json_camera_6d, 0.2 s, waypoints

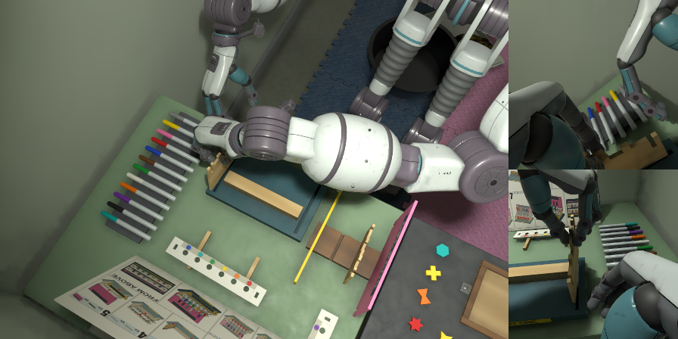R -33 -145 1207, 45 60 66, -73 67 -12, 50, tips 22 23 153, 30 93 155, 6 93 154. L -78 -32 1107, -4 45 89, 88 44 -18, 1, tips 21 -45 153, 30 -66 155, 6 -68 154. Camera 1147, -1 -37 -93
{"right": {"position": [-0.033, -0.145, 1.207], "rotation": [0.515, 0.428, -0.742, -0.730, 0.673, -0.119], "gripper": 0.050, "thumb": [0.022, 0.023, 0.153], "index": [0.030, 0.093, 0.155], "middle": [0.006, 0.093, 0.154]}, "left": {"position": [-0.078, -0.032, 1.107], "rotation": [0.478, -0.774, 0.416, 0.877, 0.443, -0.183], "gripper": 0.001, "thumb": [0.021, -0.045, 0.153], "index": [0.030, -0.066, 0.155], "middle": [0.006, -0.068, 0.154]}}

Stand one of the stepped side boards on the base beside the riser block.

{"right": {"position": [-0.033, -0.145, 1.207], "rotation": [0.517, 0.432, -0.739, -0.731, 0.672, -0.119], "gripper": 0.050, "thumb": [0.022, 0.023, 0.153], "index": [0.030, 0.093, 0.155], "middle": [0.006, 0.093, 0.154]}, "left": {"position": [-0.077, -0.032, 1.107], "rotation": [0.462, -0.780, 0.422, 0.885, 0.433, -0.170], "gripper": 0.000, "thumb": [0.022, -0.057, 0.149], "index": [0.029, -0.057, 0.152], "middle": [0.006, -0.064, 0.152]}}
